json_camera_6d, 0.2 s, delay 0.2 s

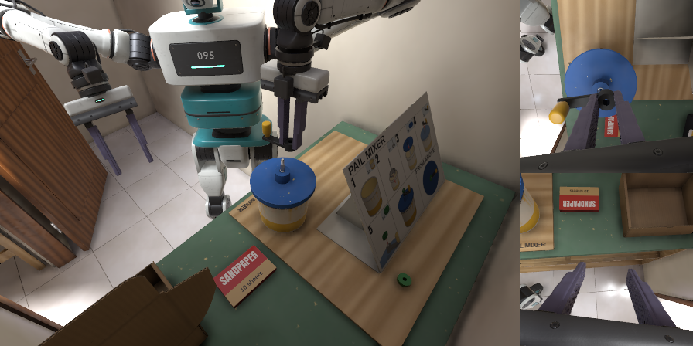R -302 -23 622, 29 88 37, -84 42 -34, 64. L 71 -75 601, 4 75 66, 79 38 -48, 24. Camera 657, -7 -71 -70
{"right": {"position": [-0.302, -0.023, 0.622], "rotation": [0.453, 0.210, -0.866, -0.843, 0.417, -0.339], "gripper": 0.064}, "left": {"position": [0.071, -0.075, 0.601], "rotation": [0.609, -0.543, 0.578, 0.792, 0.380, -0.478], "gripper": 0.024}}

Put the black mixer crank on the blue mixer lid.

{"right": {"position": [-0.301, -0.023, 0.622], "rotation": [0.452, 0.210, -0.867, -0.844, 0.416, -0.339], "gripper": 0.064}, "left": {"position": [0.068, -0.074, 0.605], "rotation": [0.603, -0.547, 0.581, 0.797, 0.381, -0.469], "gripper": 0.000}}
